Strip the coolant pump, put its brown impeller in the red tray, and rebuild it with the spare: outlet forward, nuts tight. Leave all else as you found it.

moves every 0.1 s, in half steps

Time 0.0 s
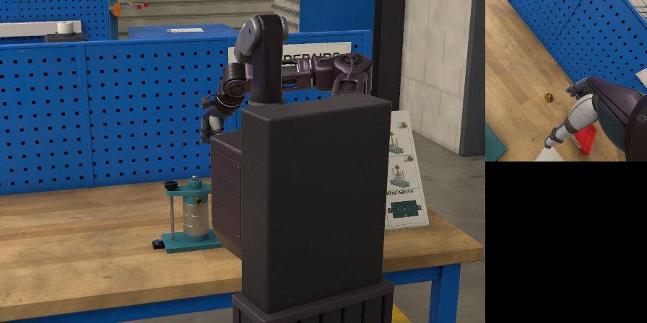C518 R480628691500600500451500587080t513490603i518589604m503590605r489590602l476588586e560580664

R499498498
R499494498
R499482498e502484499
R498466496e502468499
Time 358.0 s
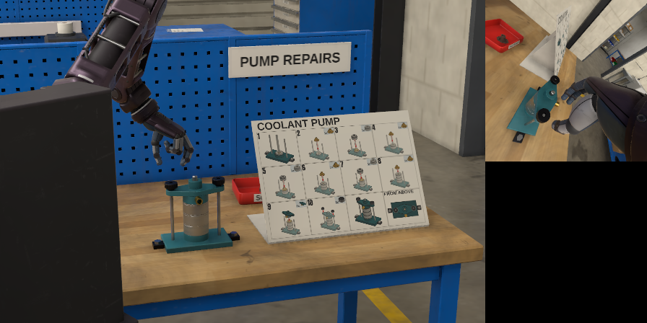C518 R458626652500600500600500505040t513513604i520565605m505565605r492534555l482533550e450533606

R502486492500464500500e541496471
R502486490500462500500e545500469
R502486490500462500500e538496469
R502486492500462500500e534496466
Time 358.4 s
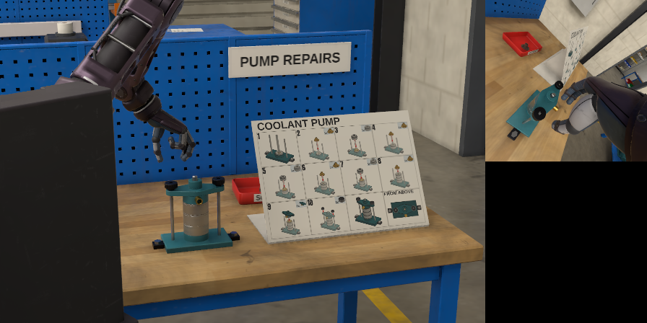C518 R459623650500600500596500529040t513513604i520565605m505565605r492534555l482533550e458532600

R502486492500464500500e538500464
R502486490501462497500e538500464
R502484490502462499500e535498463
R502484492500462500500e538504460
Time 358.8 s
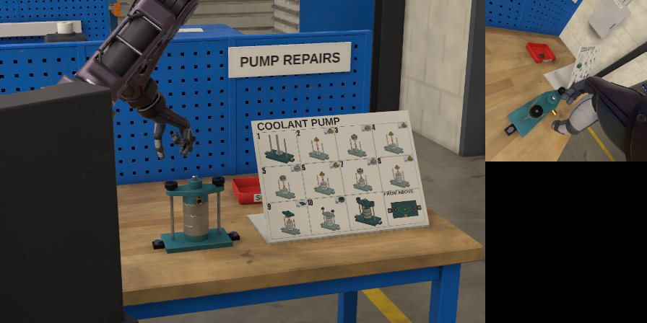C518 R460620649500600500584500554040t513513604i520565605m505565605r492534555l482533550e466531592

R502486492500464500500e535504459
R502486492500464500500e533506460
R500486491500462500500e537510458
R500486491500462500500e540516456
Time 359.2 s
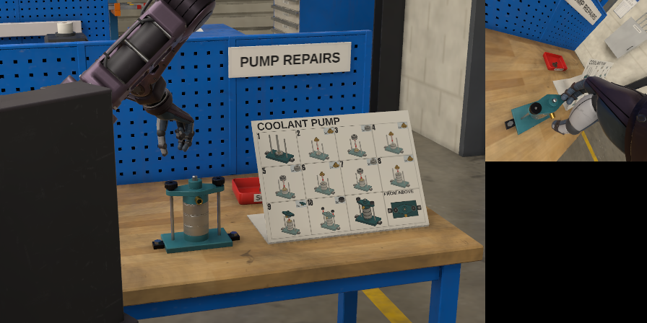C518 R460617647500600500564500577040t513513604i520565605m505565605r492534555l482533550e473533583

R502484492500462500500e540520456
R502484492500462500500e537522455
R501486493500462500500e534524457
R500486491500464500500e532524458
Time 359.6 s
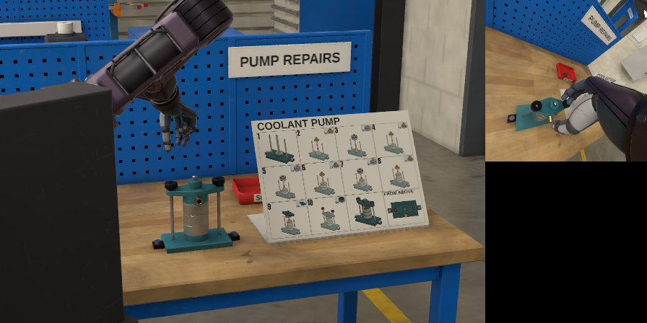C518 R461614645500600500541500591040t513513604i520565605m505565605r492534555l482533550e481537573

R501486493500466500500e530526462
R501488493500466500500e527526465
R500490496500474500500e523524474
R500494496500484500500e517520484
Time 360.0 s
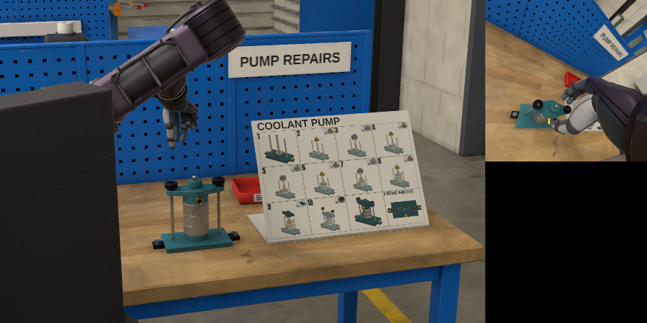C518 R462612644500600500522500597040t513513604i520565605m505565605r492534555l482533550e486542566

R498496496500490500500
hold
R497498499499500498500
R497498499
